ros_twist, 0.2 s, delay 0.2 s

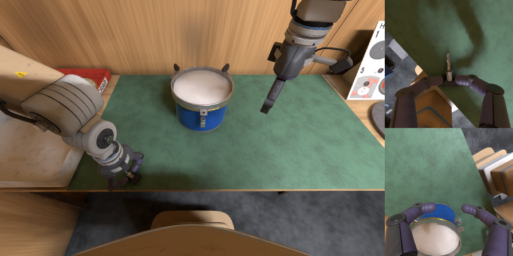R 381 -189 217, 0 -1 -100, -85 53 -1, 46, tips 0 -32 130, 0 31 130. L 265 194 12, 0 0 -100, 84 -54 0, 21, tips 0 19 130, 0 -18 130. Base. Head 0 53. Camera 102 0 485, 59 0 -80, 0 -100 0

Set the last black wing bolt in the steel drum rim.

right_twist: {linear: {x: 0.000, y: 0.000, z: 0.000}, angular: {x: 0.00, y: 0.00, z: 0.00}}
right_gripper: {position: 0.046}
right_thumb: {thumb_x: 0.000, thumb_y: 0.000, thumb_z: 0.000}
right_index: {index_x: 0.000, index_y: 0.000, index_z: 0.000}
left_twist: {linear: {x: -0.001, y: 0.001, z: -0.014}, angular: {x: 0.00, y: 0.00, z: 0.00}}
left_gripper: {position: 0.021}
left_thumb: {thumb_x: 0.000, thumb_y: 0.000, thumb_z: 0.000}
left_index: {index_x: 0.000, index_y: 0.000, index_z: 0.000}
cmd_vel: {linear: {x: 0.000, y: 0.000}, angular: {z: 0.00}}
head: {pan: 0.00, tilt: 0.00}
